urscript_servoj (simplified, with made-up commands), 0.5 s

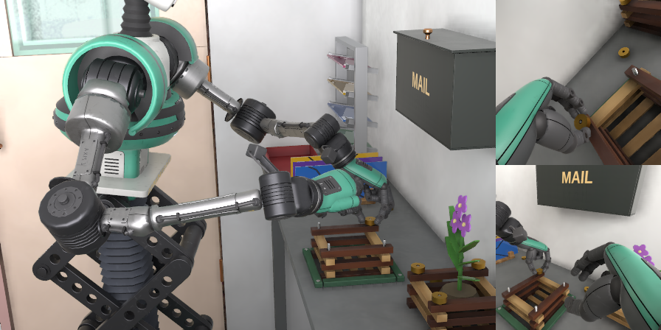R joints -6 54 18 104 118 -59 -30, 454 -297 212, 7 70 -71, 84 34 43, 32, tips 15 23 125, 24 71 126, 6 70 125, -10 40 66, -22 39 59. L joints 55 11 -64 87 17 -80 57, 546 -50 88, 0 0 -100, -100 8 0, 19, tips 15 -30 124, 24 -63 126, 6 -66 125, -10 -40 65, -21 -39 59. Torso joints 248. Base. Camera 402 -1432 641, -8 95 -29, 100 8 -4
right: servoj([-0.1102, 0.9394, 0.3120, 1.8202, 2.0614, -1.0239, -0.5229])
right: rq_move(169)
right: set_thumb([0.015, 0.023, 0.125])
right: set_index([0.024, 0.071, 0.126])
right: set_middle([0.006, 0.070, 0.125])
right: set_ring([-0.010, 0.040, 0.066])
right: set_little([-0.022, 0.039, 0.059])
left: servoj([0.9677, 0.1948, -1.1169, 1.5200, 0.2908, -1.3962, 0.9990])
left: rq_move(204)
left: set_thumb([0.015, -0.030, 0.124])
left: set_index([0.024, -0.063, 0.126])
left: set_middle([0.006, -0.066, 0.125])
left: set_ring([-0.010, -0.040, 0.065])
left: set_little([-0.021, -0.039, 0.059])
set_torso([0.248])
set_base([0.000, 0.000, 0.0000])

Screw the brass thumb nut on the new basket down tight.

right: set_ring([-0.010, 0.040, 0.065])
right: set_little([-0.021, 0.039, 0.059])
left: servoj([0.9779, 0.2550, -1.1122, 1.5399, 0.4275, -1.2668, 0.7694])
left: rq_move(246)
left: set_thumb([0.016, -0.039, 0.122])
left: set_index([0.023, -0.057, 0.124])
left: set_middle([0.006, -0.061, 0.124])
left: set_ring([-0.010, -0.040, 0.059])
left: set_little([-0.021, -0.039, 0.055])
set_base([0.000, 0.000, 0.0001])
